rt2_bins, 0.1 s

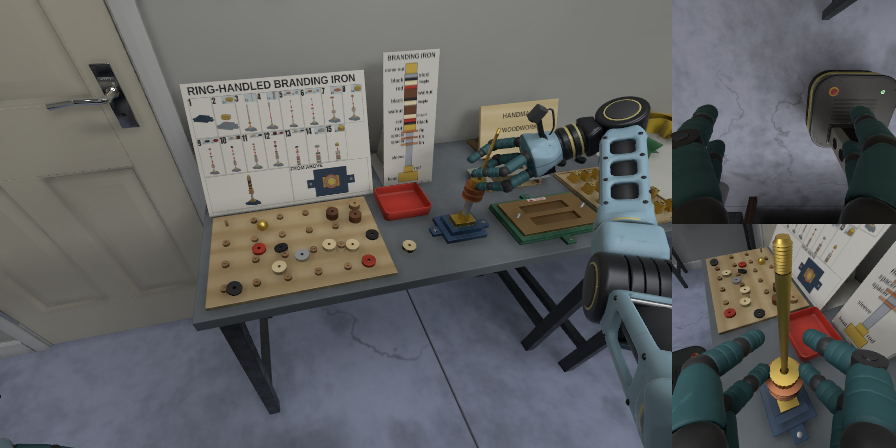R 568 -403 943, 31 79 -53, 93 -37 0, 32, tips 19 -24 131, 19 24 131, -19 20 132, -19 -20 132. L 251 369 789, 0 0 -100, 0 -100 0, 112, tips 19 66 131, 19 -66 131, -19 -66 131, -19 66 131. Base. Head -12 45. Camera 132 -17 1302, 69 -15 -71, -21 -98 0

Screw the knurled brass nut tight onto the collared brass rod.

0 129 127 129 128 128 110 183 128 128 128 128 128 128 128 128 128 128 128 128 128 128 128 128 128 128 0 128 128 128 128 128 128 128 128 128 128 128 128 128 128 128 128 128
